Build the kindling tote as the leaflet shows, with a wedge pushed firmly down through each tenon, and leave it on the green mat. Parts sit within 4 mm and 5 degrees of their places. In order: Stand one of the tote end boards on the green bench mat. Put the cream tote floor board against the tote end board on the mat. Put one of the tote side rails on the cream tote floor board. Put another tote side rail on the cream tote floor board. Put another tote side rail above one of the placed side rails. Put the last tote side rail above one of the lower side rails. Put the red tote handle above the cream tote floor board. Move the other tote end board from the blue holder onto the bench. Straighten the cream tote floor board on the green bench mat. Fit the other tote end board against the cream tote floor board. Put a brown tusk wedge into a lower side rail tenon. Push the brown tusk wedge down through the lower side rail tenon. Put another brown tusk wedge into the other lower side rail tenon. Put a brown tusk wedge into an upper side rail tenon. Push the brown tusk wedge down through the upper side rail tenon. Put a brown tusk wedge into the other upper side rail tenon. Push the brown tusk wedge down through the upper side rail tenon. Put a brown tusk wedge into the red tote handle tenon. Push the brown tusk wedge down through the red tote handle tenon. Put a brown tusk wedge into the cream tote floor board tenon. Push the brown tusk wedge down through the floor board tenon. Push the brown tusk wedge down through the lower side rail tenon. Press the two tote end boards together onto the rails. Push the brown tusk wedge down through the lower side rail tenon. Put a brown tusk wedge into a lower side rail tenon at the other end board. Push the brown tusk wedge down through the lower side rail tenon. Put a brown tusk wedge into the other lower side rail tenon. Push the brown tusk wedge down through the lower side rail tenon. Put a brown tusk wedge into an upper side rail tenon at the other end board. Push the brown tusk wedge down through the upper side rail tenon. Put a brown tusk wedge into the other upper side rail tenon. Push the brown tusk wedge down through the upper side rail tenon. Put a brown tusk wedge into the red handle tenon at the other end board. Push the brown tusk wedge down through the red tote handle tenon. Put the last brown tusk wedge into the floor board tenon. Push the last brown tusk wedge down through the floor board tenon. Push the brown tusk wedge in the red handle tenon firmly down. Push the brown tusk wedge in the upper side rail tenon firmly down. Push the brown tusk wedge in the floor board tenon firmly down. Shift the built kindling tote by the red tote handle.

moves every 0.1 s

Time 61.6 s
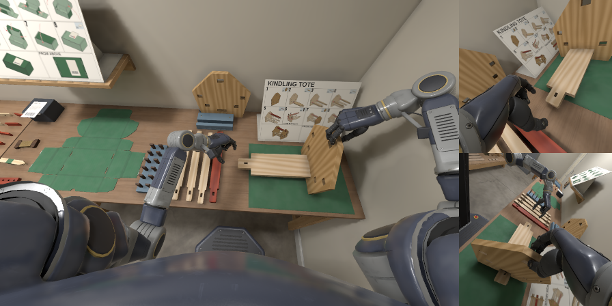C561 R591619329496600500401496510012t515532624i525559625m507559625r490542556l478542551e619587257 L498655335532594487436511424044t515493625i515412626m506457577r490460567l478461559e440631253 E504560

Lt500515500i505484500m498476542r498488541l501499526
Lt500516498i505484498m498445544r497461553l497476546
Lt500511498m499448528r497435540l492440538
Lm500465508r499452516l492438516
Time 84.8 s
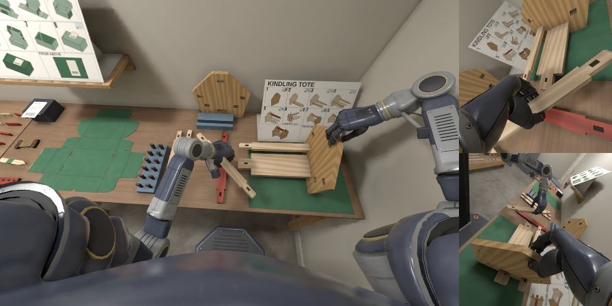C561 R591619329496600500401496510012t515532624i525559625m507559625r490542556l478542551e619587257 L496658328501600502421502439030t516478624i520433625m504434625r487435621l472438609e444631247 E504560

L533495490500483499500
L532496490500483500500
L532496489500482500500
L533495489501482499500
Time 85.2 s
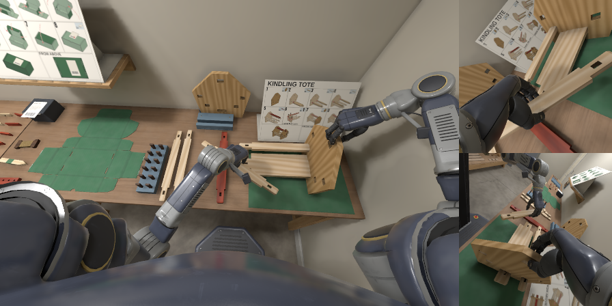C561 R591619329496600500401496510012t515532624i525559625m507559625r490542556l478542551e619587257 L511657323501600502440502420030t515479624i520434625m504434626r487434622l472438609e443631248 E504560

L533498489500483499500e495498529
L532501489500483499500e499496538
L532505490500482500500e507494540
L533509489500482499500e516492539
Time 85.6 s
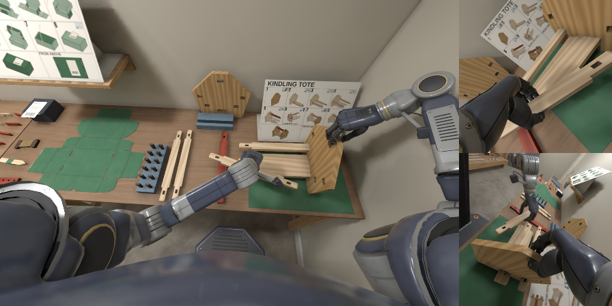C561 R591619329496600500401496510012t515532624i525559625m507559625r490542556l478542551e619587257 L524658319500600503459503409030t515479624i520434625m504434626r487434622l472438609e444630263 E504560

L532510489501483499500
L531511490500483499500
L526509492500486499500
L517505494500491499500
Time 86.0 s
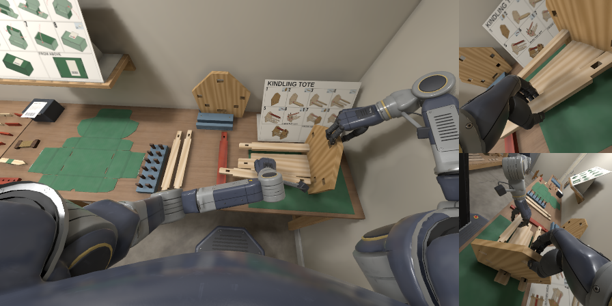C561 R591619329496600500401496510012t515532624i525559625m507559625r490542556l478542551e619587257 L538663315500600504484504401030t514479624i520434625m504434626r487434622l472438609e455625276 E504560

L509502496500495499500
hold
L500500500500499500500
hold
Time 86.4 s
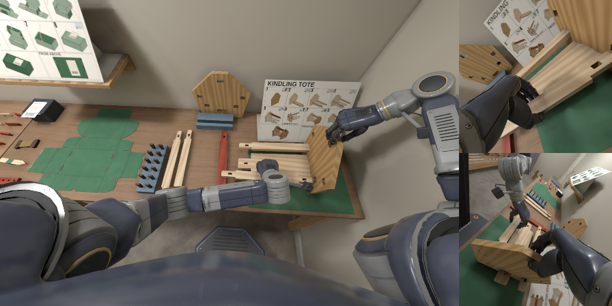C561 R591619329496600500401496510012t515532624i525559625m507559625r490542556l478542551e619587257 L540663314501600504488504401030t514479624i520434625m504434626r487434622l472438609e458624277 E504560

hold
Lt504469490i500515495
L499499499t505469490
hold
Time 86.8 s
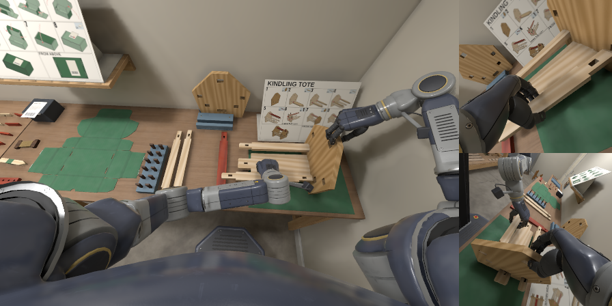C561 R591619329496600500401496510012t515532624i525559625m507559625r490542556l478542551e619587257 L540663314501600504488504401030t517479624i521433625m504434625r487435621l472438609e458624277 E504560

Lt502469490r501504499
Lt499470490r501503499
Lt497469490i500513496
hold
